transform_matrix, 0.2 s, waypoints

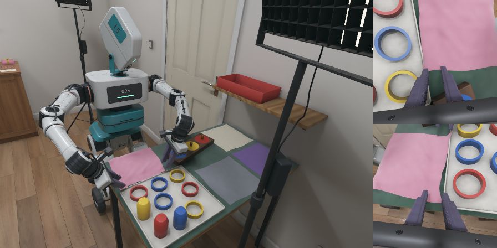R 564 -211 47, -22 56 -80, 97 3 -25, 32. L 561 21 49, -25 -18 -95, -97 2 25, 28. Base. Camera 1251 -425 723, -69 55 -48, 59 80 8
right matrix: 0.123 0.967 -0.224 0.564 0.826 0.026 0.563 -0.211 0.550 -0.254 -0.795 0.047; gripper: 0.032
left matrix: 0.026 -0.969 -0.245 0.561 -0.984 0.019 -0.179 0.021 0.178 0.246 -0.953 0.049; gripper: 0.028
base: 0.000 0.000 0.000

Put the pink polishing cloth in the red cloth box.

right matrix: 0.350 0.923 -0.161 0.555 0.825 -0.222 0.520 -0.210 0.444 -0.315 -0.839 0.057; gripper: 0.058
left matrix: 0.027 -0.979 -0.204 0.552 -0.975 0.019 -0.221 0.019 0.220 0.205 -0.954 0.059; gripper: 0.058
base: 0.000 0.000 0.001
